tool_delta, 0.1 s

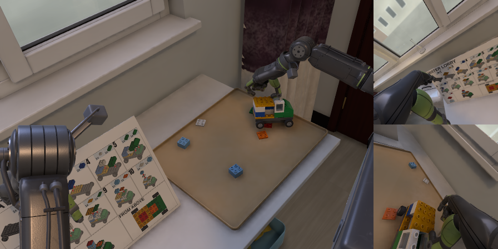R 198 746 928, -1 100 1, -96 -2 29, 33, tips 16 13 108, 16 79 108, 7 43 74, -10 40 66, -21 39 59. L -277 469 336, 0 100 0, 84 0 -54, 96, tips 15 12 123, 21 -106 124, 4 -106 125, -13 -107 122, -28 -104 102. Base. Camera 835, -6 67 74, 100 9 0

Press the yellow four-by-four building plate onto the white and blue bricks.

R501500508500500499502t497499502i500500500m500500500r500500499l500500500 L502499500500500500500 B500500500
